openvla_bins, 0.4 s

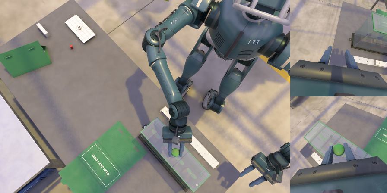R 124 233 926, 0 88 47, -100 0 -1, 33. L 423 343 932, -53 66 53, -66 -72 22, 42. Base. Camera 1160, 0 -30 -95

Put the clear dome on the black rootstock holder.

128 128 128 128 128 128 129 128 128 128 128 128 128 97 128 128 128
